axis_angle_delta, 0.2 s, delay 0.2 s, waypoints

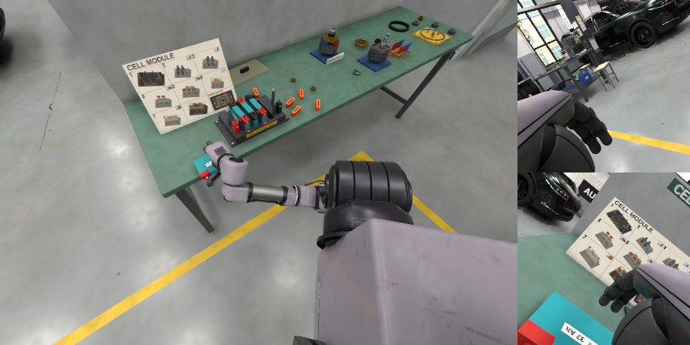R 432 -466 868, 26 -27 -93, 65 -67 37, 81, tips 15 -1 124, 25 93 125, 5 97 125, -11 40 66, -27 38 59. L 229 276 777, 30 -14 -94, -95 -10 -29, 42, tips 15 -18 124, 23 -75 125, 5 -75 125, -13 -76 122, -34 -76 109. Base. Camera 173 -66 1507, 10 -51 -86, -98 -19 0

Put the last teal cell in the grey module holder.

right position: -1.4 1.3 -0.3; rotation: -0.72 -0.70 -0.01 16.9; gripper: 5.6; thumb: 0.0 1.3 0.0; index: -0.1 -1.1 0.0; middle: 0.0 -1.7 0.0; ring: 0.0 0.0 -0.1; little: 0.0 0.0 0.0
left position: 0.0 0.0 -0.1; rotation: 0.59 0.21 0.78 0.6; gripper: 4.1; thumb: 0.0 0.0 0.0; index: 0.0 0.0 0.0; middle: 0.0 0.1 0.0; ring: 0.0 0.0 0.0; little: 0.0 0.0 0.0
base: -0.1 0.0 0.0
